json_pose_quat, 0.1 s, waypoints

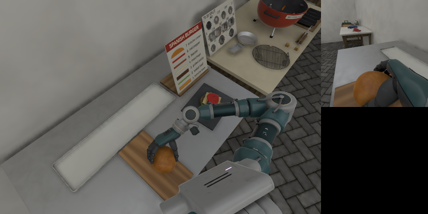R 297 -111 98, -44 44 -78, 57 81 14, 89, tips 15 -9 124, 21 94 125, 4 96 125, -13 91 121, -27 91 108. Base. Camera 127 94 878, 40 -40 -83, -66 -75 4
{"arm": {"position": [0.297, -0.111, 0.098], "rotation": [0.289, -0.263, -0.907, -0.159], "gripper": 0.089, "thumb": [0.015, -0.009, 0.124], "index": [0.021, 0.094, 0.125], "middle": [0.004, 0.096, 0.125], "ring": [-0.013, 0.091, 0.121], "little": [-0.027, 0.091, 0.108]}, "base": [0.000, 0.000, 0.000]}

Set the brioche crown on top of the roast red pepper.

{"arm": {"rotation": [0.288, -0.265, -0.907, -0.158], "gripper": 0.075, "thumb": [0.015, -0.005, 0.124], "index": [0.021, 0.093, 0.126], "middle": [0.004, 0.097, 0.125], "ring": [-0.013, 0.089, 0.121], "little": [-0.027, 0.092, 0.109]}, "base": [-0.001, 0.000, -0.001]}
